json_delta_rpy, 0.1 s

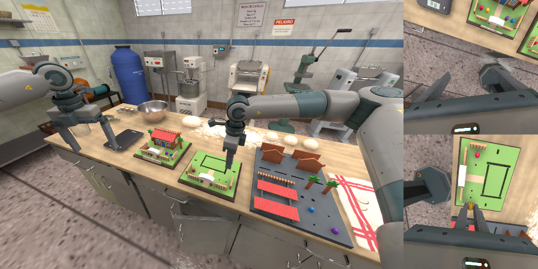R 536 -162 152, -1 -1 -100, 89 -45 0, 17. L 575 366 252, 0 0 -100, 0 -100 0, 128. Base. Camera 144 -7 593, 81 -7 -58, -9 -100 0

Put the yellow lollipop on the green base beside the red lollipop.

{"right": {"position": {"x": 9.5, "y": 20.4, "z": -2.9}, "grip": 0.09}}
